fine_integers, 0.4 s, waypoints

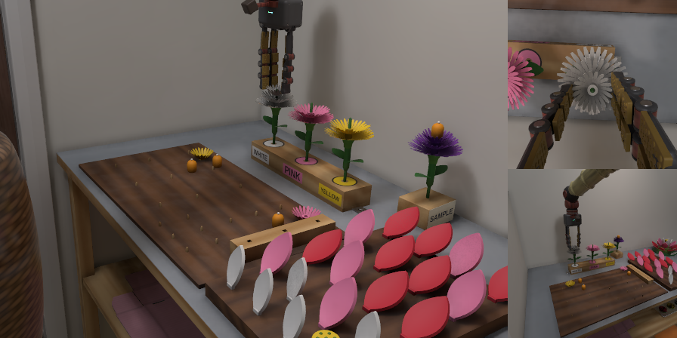R 848 -19 189, 0 0 -100, 27 96 0, 45. Camera -208 -734 489, 75 55 -37, 60 -80 3
84776,-1858,18852,-4303,-31101,30,4510

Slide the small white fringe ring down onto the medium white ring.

84646,-1776,18182,-4303,-31110,33,6422
